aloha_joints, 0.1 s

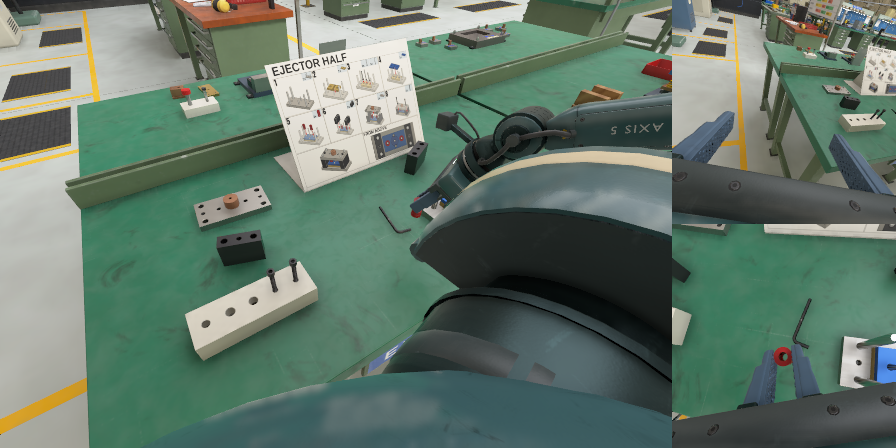R joints 62 128 -87 129 -81 33 -13, 275 -482 119, 53 8 -85, 15 -99 0, 18. L joints -30 31 76 133 -66 83 -35, 277 390 264, 79 -53 -32, -56 -83 0, 110. Torso joints 387. Base. Head -46 45. Camera 86 -58 497, 49 -50 -71, -72 -70 0
[-0.527, 0.536, 1.326, 2.323, -1.159, 1.446, -0.610, 1.00, 1.082, 2.239, -1.520, 2.257, -1.413, 0.570, -0.224, 0.17, 0.387, 0.000, 0.000, 0.000, -0.797, 0.787]

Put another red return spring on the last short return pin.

[-0.527, 0.536, 1.327, 2.323, -1.159, 1.446, -0.611, 1.00, 1.030, 2.259, -1.482, 2.256, -1.512, 0.539, 0.002, 0.09, 0.387, 0.000, 0.000, 0.000, -0.797, 0.787]
